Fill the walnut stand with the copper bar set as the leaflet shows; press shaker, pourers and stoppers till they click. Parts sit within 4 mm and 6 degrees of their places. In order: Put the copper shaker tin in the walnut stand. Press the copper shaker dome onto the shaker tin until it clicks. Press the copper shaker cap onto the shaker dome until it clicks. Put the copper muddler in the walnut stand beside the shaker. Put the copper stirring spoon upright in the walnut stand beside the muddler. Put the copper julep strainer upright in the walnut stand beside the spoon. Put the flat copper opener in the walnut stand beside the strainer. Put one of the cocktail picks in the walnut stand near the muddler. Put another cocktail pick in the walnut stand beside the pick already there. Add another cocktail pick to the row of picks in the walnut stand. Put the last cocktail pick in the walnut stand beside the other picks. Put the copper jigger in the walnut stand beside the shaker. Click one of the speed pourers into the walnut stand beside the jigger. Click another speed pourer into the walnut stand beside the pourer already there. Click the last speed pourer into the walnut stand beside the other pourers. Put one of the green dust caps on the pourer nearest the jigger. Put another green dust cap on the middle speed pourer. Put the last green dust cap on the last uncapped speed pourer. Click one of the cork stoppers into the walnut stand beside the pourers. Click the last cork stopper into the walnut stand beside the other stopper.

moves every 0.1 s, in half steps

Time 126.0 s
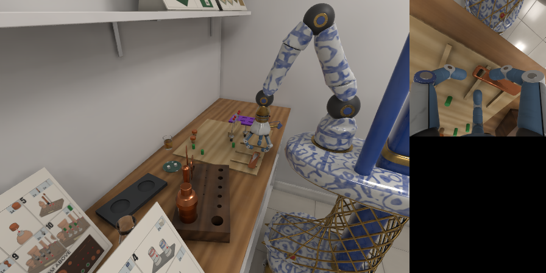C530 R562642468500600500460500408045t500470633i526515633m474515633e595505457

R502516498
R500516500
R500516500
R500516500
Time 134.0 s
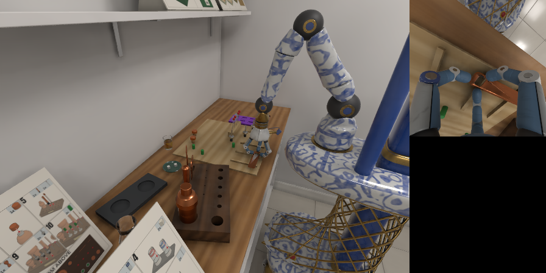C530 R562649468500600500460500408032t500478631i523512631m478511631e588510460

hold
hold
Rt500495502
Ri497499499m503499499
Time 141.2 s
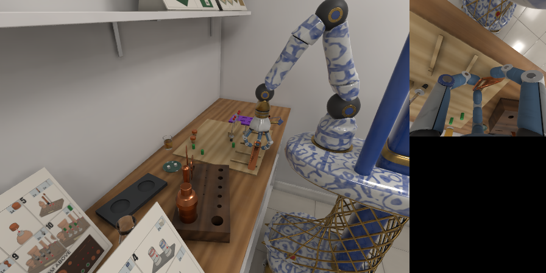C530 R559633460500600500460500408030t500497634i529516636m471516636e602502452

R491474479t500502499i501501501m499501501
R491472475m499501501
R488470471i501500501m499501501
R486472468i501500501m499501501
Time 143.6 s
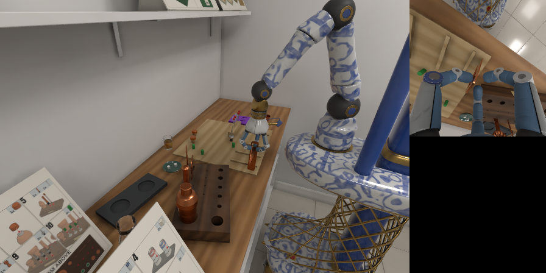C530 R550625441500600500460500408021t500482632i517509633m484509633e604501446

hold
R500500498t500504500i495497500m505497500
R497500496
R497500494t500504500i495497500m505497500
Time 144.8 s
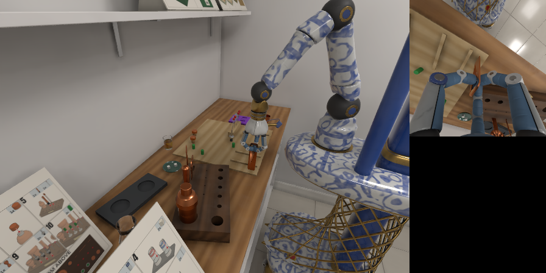C530 R549625439500600500460500408001t500489632i507504632m493504632e603501445

R500496500i490494491m511494491
R500486500
R500476500
R500466500
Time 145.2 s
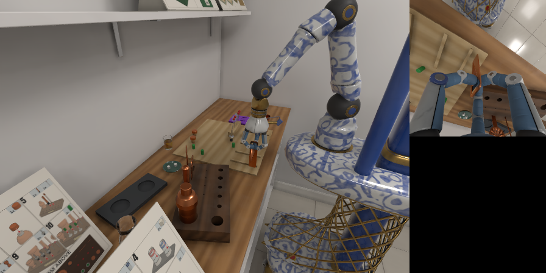C530 R549622439500600500460500408000t500490632i506504632m494504632e605501445

R500460500
R500460500
R500466500
R500480500
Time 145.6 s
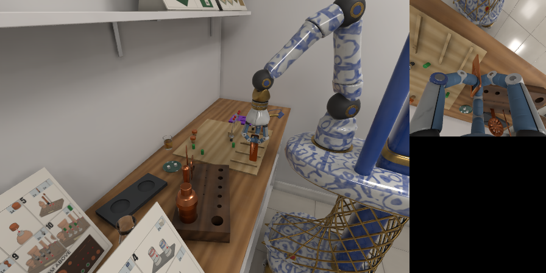C530 R549615439500600500460500408000t500490632i506504632m494504632e610499446

hold
hold
R491494505498506500500
R480488513498512500500
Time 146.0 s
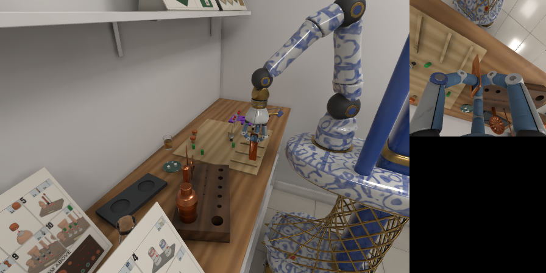C530 R548614440500600500458500409000t500490632i506504632m494504632e611499446

R463482521500520500500
R447476525500526500500
R437472525498532502500
R433470525498536502500
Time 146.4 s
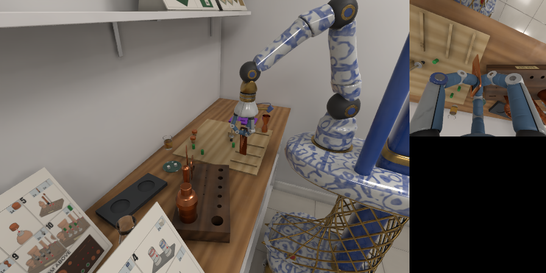C530 R536609444499600499440499420000t500490632i506504632m494504632e606500447

R434470521500536502500
R433472513500536502500
R434474507501536504500
R436476503501536504500
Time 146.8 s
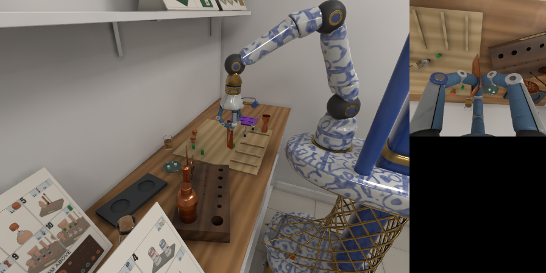C530 R522603447498600500421498438000t500490632i506504631m494504632e598503447

R437478496498536502500
R436478492498536502500e459522483
R436480489501536504500
R437484480501536504500
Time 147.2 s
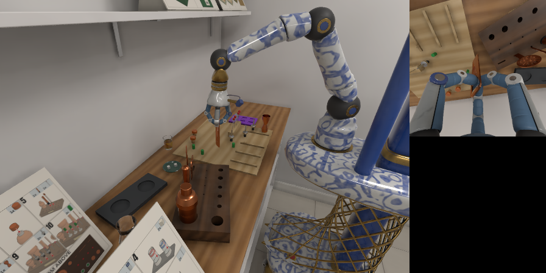C530 R509599445497600501408497461000t500490632i506504631m494504632e589508444

R438488476501536504500
R440490472501536504500
R441496466500536502500
R440504460500536502500
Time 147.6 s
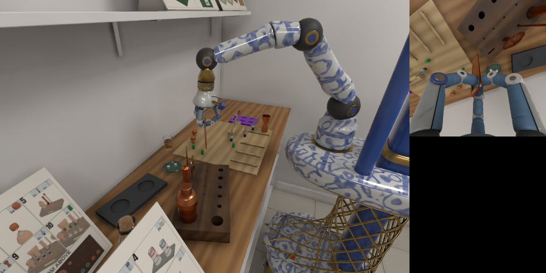C530 R496597439496600502401497487000t500490632i506504631m494504632e579516440

R442518457501534504500t500508495
R450530456501532504500
R463544467500524502500
R477554479498514502500
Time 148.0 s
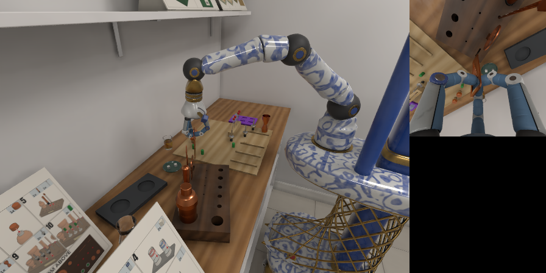C530 R486605431496600504400496507000t500490632i506504632m494504632e570526434

R489544491498506502500
R497528496
hold
hold
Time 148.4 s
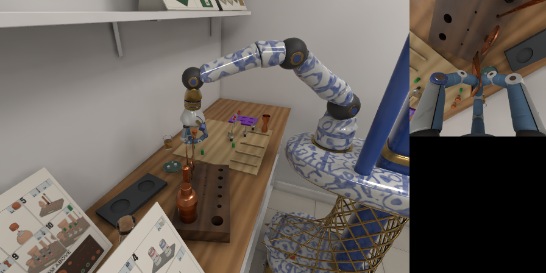C530 R485610430495600503401495509000t500490632i506504632m494504632e568529433

hold
hold
R500500500
hold
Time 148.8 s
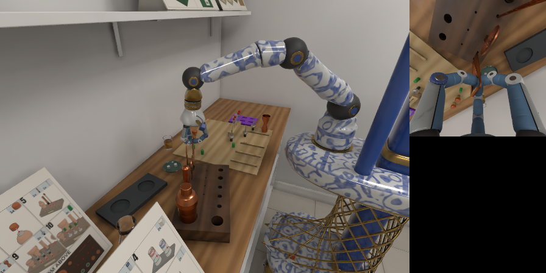C530 R485610430495600503401495509000t500490632i506504632m494504632e568529433

hold
hold
hold
hold
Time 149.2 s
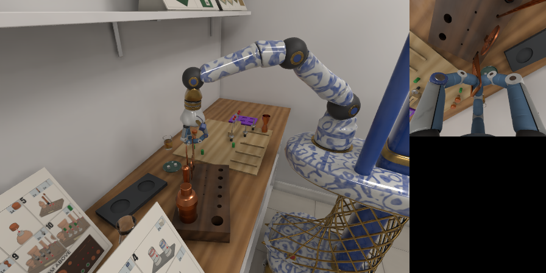C530 R485610430495600503401495509000t500490632i506504632m494504632e568529433

hold
R500504500
R498508500
R498512500502500502500
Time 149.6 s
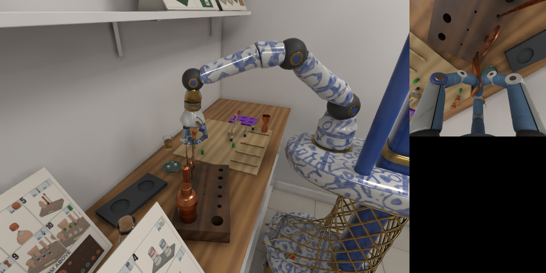C530 R485612430495600503401495509000t500490632i506504632m494504632e567529433

R498514500
R500516500
R500516500
R500514500
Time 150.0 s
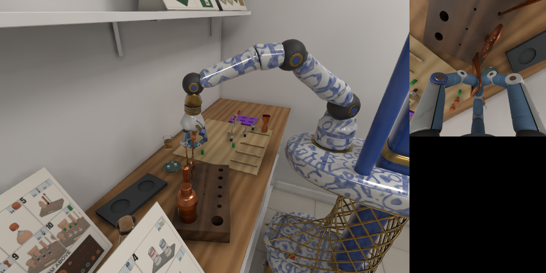C530 R485615430494600504401494509000t500490632i506504632m494504632e567530433

R502512500
hold
hold
hold
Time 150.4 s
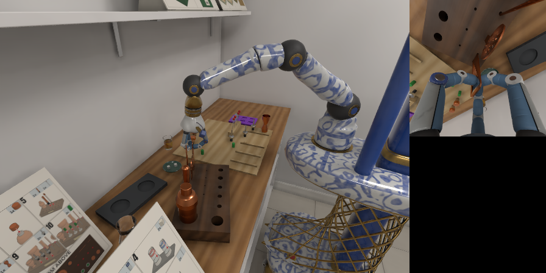C530 R485616430494600504401494509000t500490632i506504632m494504632e567530433

R500512500
R500528500
R502534500500500498500
R504530499
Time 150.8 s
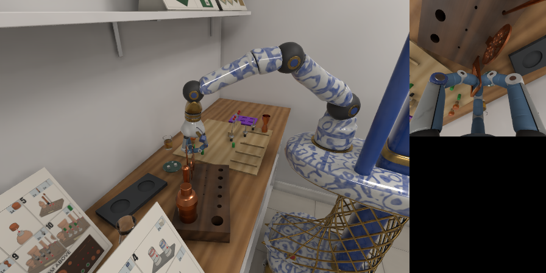C530 R485622430495600504401495509000t500490632i506504632m494504632e566532432

R504520499
R504514499
R504512501
R502512502
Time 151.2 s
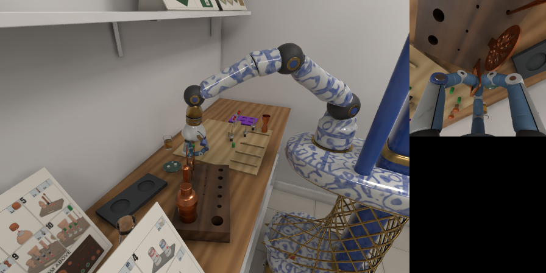C530 R486625430495600504401495509000t500490632i506504632m494504632e565533432

hold
hold
hold
Rt500504498i495497497m505497497
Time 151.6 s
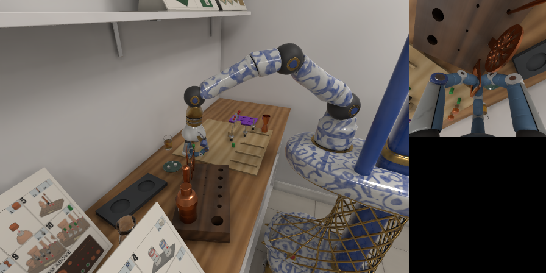C530 R486626430495600504401495509000t500490632i506504631m494504632e565533432

Rt500499500i499500500m501500500
Ri501500500m499500500
R500502500t500498500i501501500m499501500
Rt500498500i502501499m498501499
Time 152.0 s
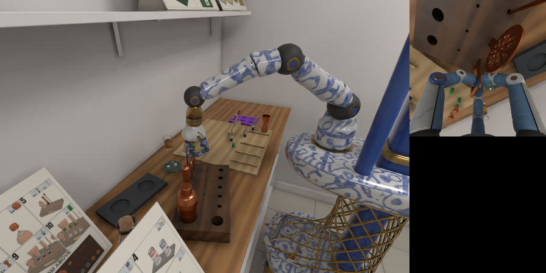C530 R486626430495600504401495509004t500488632i507505632m493505633e565533432

Rt500497500i502501500m498501500
Rt500491500i508504500m491505500
Rt500488501i512506501m488506501
Rt500492500m489505500
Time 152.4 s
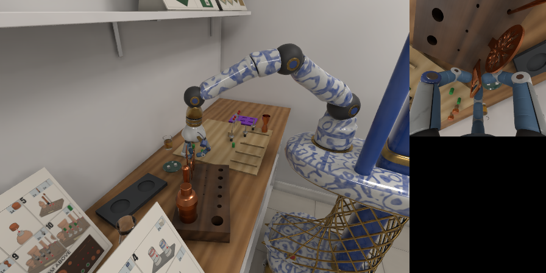C530 R486626430495600504401495509023t500478633i516510632m484510633e565533432

Rt500496500
hold
Ri502501500
hold
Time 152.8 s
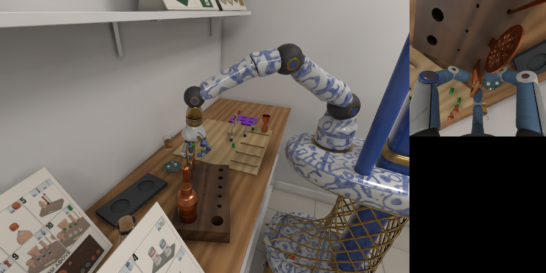C530 R486626430495600504401495509031t500476632i520512633m480512632e565533432

hold
hold
hold
hold
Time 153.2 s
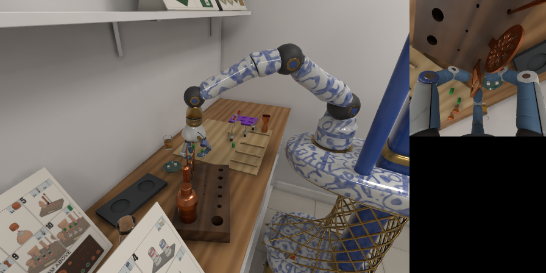C530 R486626430495600504401495509032t500476632i521512633m480512632e565533432

hold
hold
hold
hold
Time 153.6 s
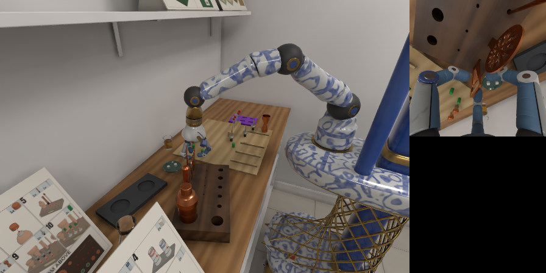C530 R486626430495600504401495509032t500476632i521512633m480512632e565533432

R502488500
R502474500
R502454502
R503438506
